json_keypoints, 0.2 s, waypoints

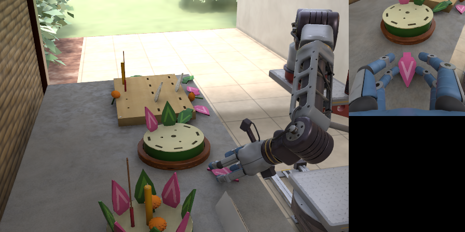R 775 513 849, 48 -65 -60, -81 -59 -1, 49, tips 18 -33 147, 18 33 147, -18 27 148, -18 -26 149. Base. Camera 1038 1297 1379, -15 -89 -43, -98 18 -2
{"arm": {"points": [717.8, 590.7, 920.1, 802.9, 533.5, 848.8, 746.9, 492.7, 848.3], "thumb": [18.4, -32.5, 146.5], "index": [18.4, 32.8, 146.7], "middle": [-18.4, 27.1, 147.8], "ring": [-18.4, -26.0, 148.8]}, "base": [0.0, 0.0, 0.000]}

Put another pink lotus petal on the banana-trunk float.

{"arm": {"points": [717.9, 590.5, 919.2, 803.1, 533.3, 847.9, 746.9, 492.3, 847.5], "index": [18.4, 33.0, 146.7], "middle": [-18.4, 22.2, 147.9], "ring": [-18.4, -16.6, 149.0]}, "base": [0.0, -0.2, 0.000]}
